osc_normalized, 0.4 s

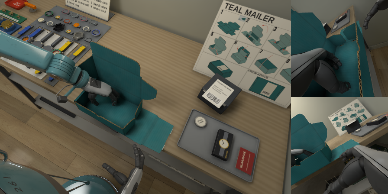R 305 -134 7, 47 83 -30, 87 -50 -2, 96, tips 15 -13 123, 21 106 124, 4 106 125. L 453 33 17, -3 -2 -100, -54 84 0, 51, tips 15 -14 124, 21 -81 125, 4 -80 125. Base. Camera 208 -257 652, 47 21 -86, 47 -88 4

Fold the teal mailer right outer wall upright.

[-0.004, -0.004, 0.008, 0.019, -0.028, -0.002, -1.00, 0.000, 0.000, 0.000, 0.000, 0.000, 0.000, 0.000, 0.000, 0.000, 0.000, 0.000, 0.000, 0.000, 0.000, 0.000, -0.13, 0.000, 0.000, 0.000, 0.000, 0.000, 0.000, 0.000, 0.000, 0.000, 0.000, 0.000, 0.000]
